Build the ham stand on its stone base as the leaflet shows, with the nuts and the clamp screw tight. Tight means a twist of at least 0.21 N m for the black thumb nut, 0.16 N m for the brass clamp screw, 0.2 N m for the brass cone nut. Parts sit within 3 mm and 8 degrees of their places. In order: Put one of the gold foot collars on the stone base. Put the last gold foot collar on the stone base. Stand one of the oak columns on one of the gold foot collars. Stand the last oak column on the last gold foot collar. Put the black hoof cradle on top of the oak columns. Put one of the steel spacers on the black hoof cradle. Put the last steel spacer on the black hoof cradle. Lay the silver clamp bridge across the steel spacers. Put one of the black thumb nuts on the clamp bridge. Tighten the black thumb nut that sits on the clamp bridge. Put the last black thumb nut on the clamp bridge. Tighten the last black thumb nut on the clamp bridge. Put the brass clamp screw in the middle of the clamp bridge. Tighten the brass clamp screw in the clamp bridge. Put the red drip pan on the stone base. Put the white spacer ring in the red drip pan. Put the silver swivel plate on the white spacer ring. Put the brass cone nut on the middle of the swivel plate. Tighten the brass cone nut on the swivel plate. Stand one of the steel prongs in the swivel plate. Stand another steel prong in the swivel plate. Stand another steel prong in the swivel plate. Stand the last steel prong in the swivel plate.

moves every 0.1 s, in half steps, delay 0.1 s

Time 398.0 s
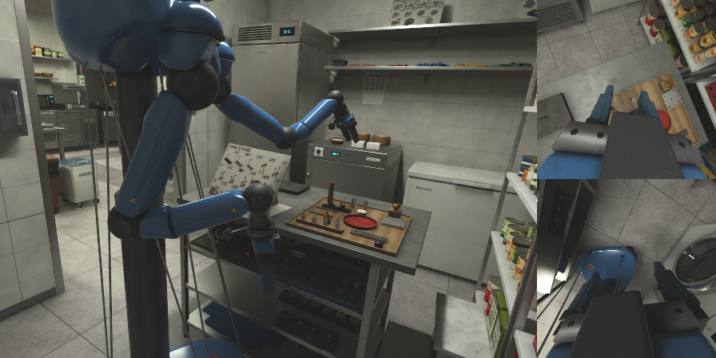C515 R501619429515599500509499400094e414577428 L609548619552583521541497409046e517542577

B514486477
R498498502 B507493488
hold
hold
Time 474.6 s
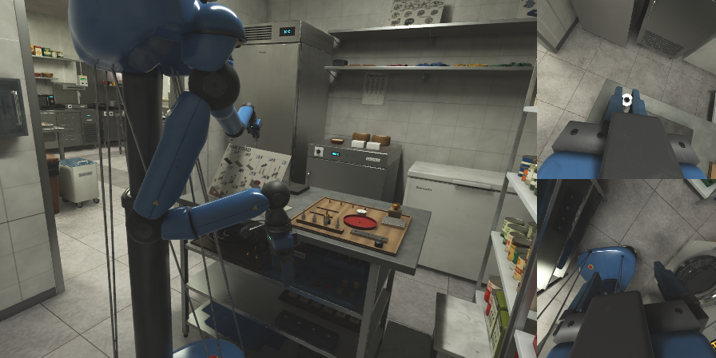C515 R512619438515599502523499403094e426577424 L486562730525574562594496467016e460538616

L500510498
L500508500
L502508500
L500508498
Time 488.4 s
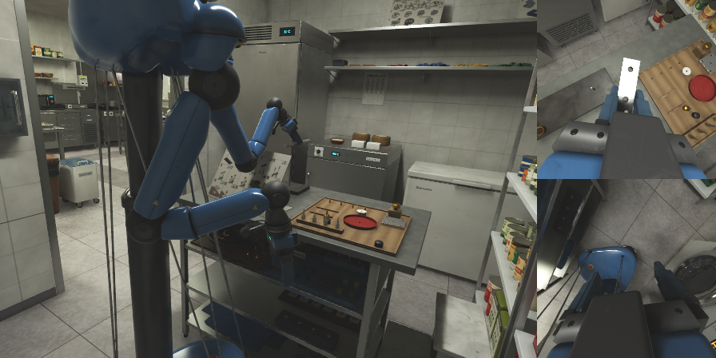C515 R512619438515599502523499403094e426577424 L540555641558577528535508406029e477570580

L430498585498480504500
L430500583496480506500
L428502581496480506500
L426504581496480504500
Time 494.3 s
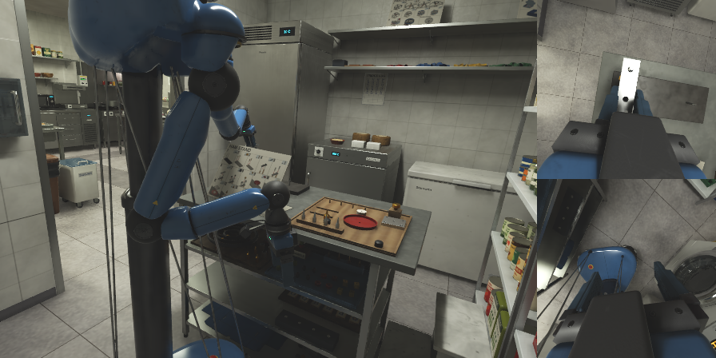C515 R512619438515599502523499403094e426577424 L479575717527587540584499446029e456541615

L502502498500500502500
L500502498
hold
hold
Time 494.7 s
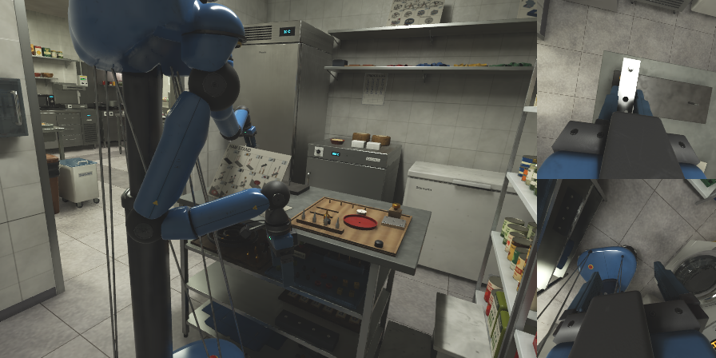C515 R512619438515599502523499403094e426577424 L479576717525588540584501446029e456541615

hold
hold
L500498500
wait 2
L500500500500500500511
hold
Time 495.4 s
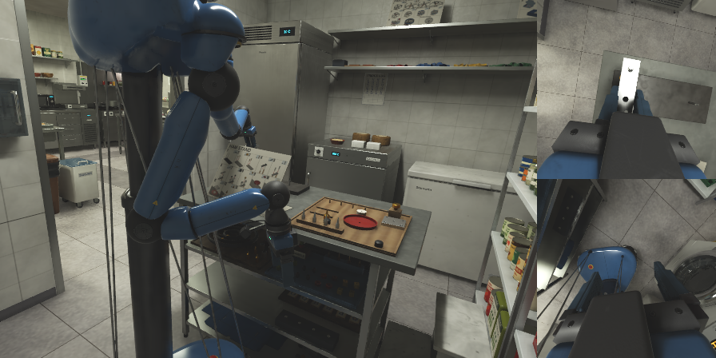C515 R512619438515599502523499403094e426577424 L479576717525588540584501446029e456541616

hold
hold
hold
hold
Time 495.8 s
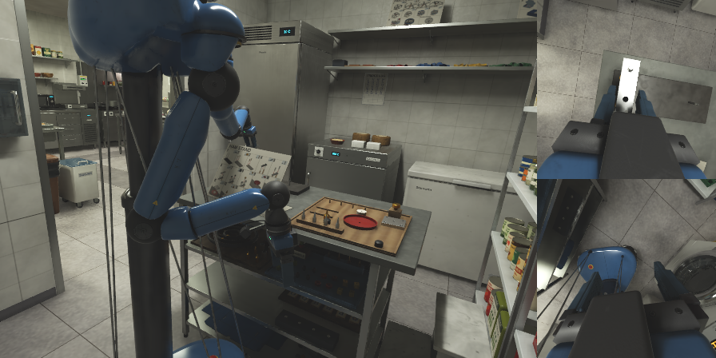C515 R512619438515599502523499403094e426577424 L480576717525588540584501446040e456540616

hold
hold
L500478500500500500504
L500456500
L498450500
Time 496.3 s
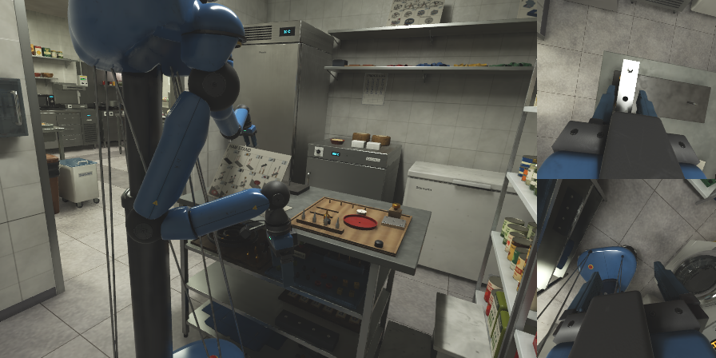C515 R512619438515599502523499403094e426577424 L480572717525588540584501446040e456540616

L498456498
L500474498
hold
hold
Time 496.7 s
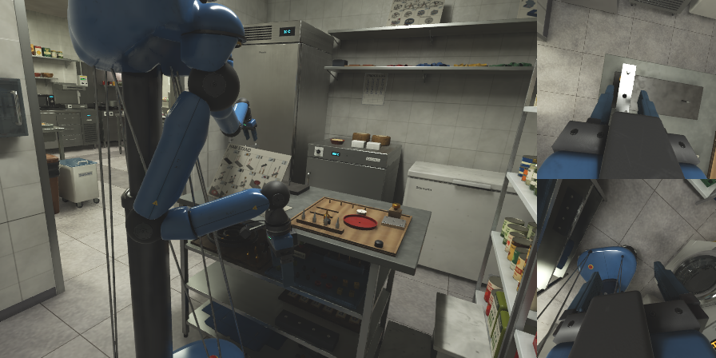C515 R512619438515599502523499403094e426577424 L479565717525588540584501446044e456537617

hold
hold
L500498500
hold
hold
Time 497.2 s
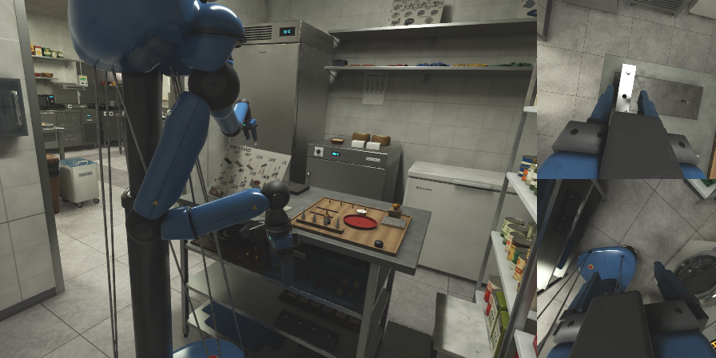C515 R512619438515599502523499403094e426577424 L479565717525588540584501446044e457537617

hold
B501499495
B506494481
B512489463
B515485451
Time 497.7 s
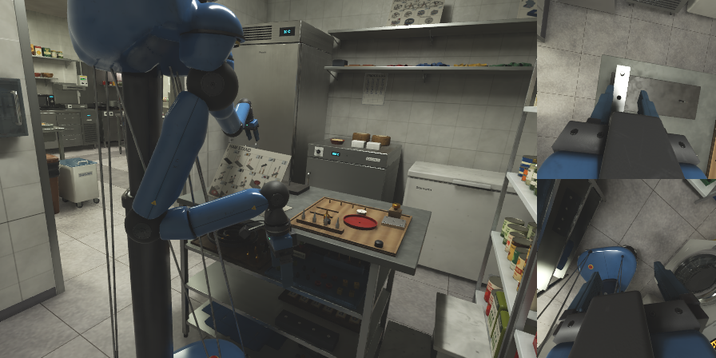C515 R511618436515599502521499402094e426577424 L486566715526588539583500444044e461537616

B516483447
B515484453
B511490467
B504496485
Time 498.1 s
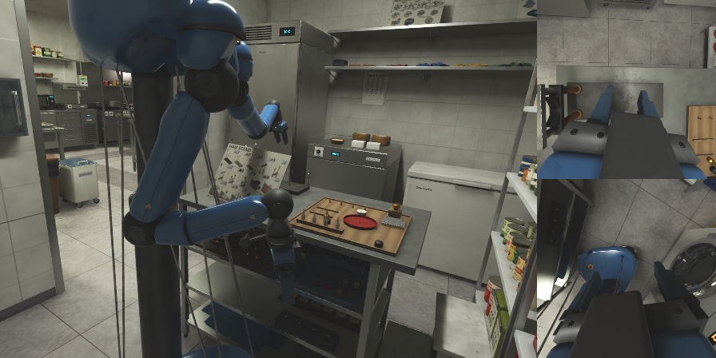C515 R513619418514599500506499400094e425577420 L530565698531588535573501432044e489537605

hold
hold
hold
hold
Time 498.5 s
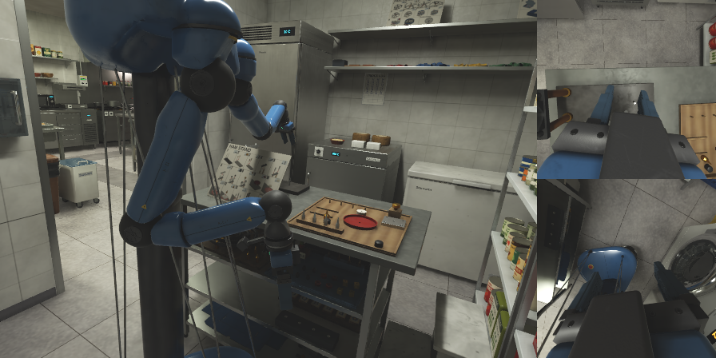C515 R511618416515599499503499400094e425577420 L534565696532588534572500430044e493537603

hold
hold
hold
hold
